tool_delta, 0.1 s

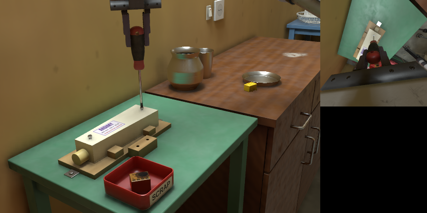R -58 167 794, 0 100 0, 99 0 15, 31. Base. Camera 1179, -1 39 92, 100 3 0

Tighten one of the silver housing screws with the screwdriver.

R502498505500500563491
